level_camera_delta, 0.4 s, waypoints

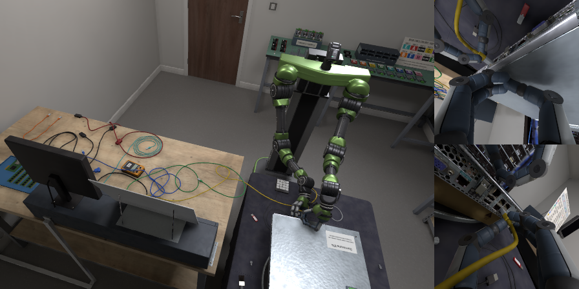R 530 1206 688, -59 -8 -81, -47 -78 42, 2, tips 0 -7 142, 12 10 145, -12 16 147. L 552 1166 626, -48 87 -8, 46 17 -87, 0, tips 0 4 128, 12 -4 128, -12 -5 130. Base. Camera 2107, 6 70 71, 100 -8 0

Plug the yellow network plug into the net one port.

R500500502500500500498t500513493i500481492m500500500 L500507500501500500500t500500500i500499502m500501500 B500500500
